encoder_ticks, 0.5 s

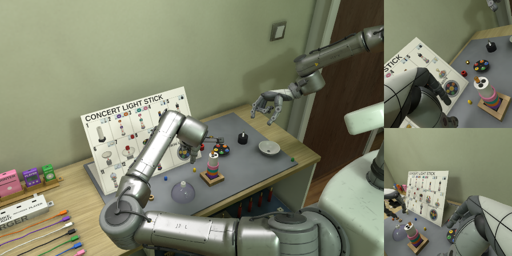R joints 126 70 -146 103 -149 -26 -47, 590 -218 216, -19 68 -71, 96 28 0, 33, tips 13 17 134, 17 85 135, 7 47 80, -11 43 71. L joints 62 51 -46 106 -119 71 -148, 622 89 156, 5 -3 -100, -87 50 -6, 13, tips 15 -30 134, 17 -72 136, 7 -46 76, -11 -44 69. Torso joints 642. Base. Camera -137 686 986, 64 -50 -59, -60 -80 3
3483,2846,391,3226,349,1747,1509,33,13,17,134,17,85,135,7,47,80,-11,43,71,2755,2631,1525,3249,690,2858,365,13,15,-30,134,17,-72,136,7,-46,76,-11,-44,69,642,0,0,2048

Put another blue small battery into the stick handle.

3483,2846,391,3225,349,1748,1509,33,13,16,134,17,85,135,7,47,80,-11,43,71,2656,2765,1549,3244,715,2774,329,13,15,-30,134,16,-72,135,7,-46,80,-11,-44,70,642,0,0,2048
